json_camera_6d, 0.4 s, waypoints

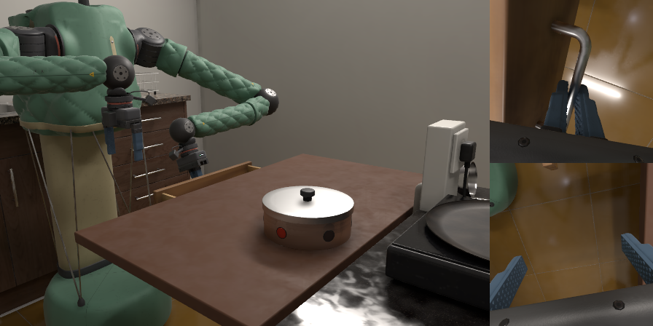R -320 -27 1097, 1 97 26, 77 15 -61, 110. L -152 87 1419, 30 95 1, -69 22 69, 10. Base. Camera 1146, -2 -97 -26
{"right": {"position": [-0.320, -0.027, 1.097], "rotation": [0.633, -0.210, 0.745, 0.774, 0.153, -0.614], "gripper": 0.110}, "left": {"position": [-0.152, 0.087, 1.419], "rotation": [-0.654, 0.215, -0.725, -0.692, 0.216, 0.689], "gripper": 0.010}, "base": [0.000, 0.000, 0.000]}

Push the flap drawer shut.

{"right": {"position": [-0.320, -0.027, 1.097], "rotation": [0.633, -0.210, 0.745, 0.774, 0.153, -0.614], "gripper": 0.110}, "left": {"position": [-0.065, 0.106, 1.341], "rotation": [-0.668, 0.210, -0.714, -0.614, 0.387, 0.688], "gripper": 0.007}, "base": [0.000, 0.000, 0.000]}
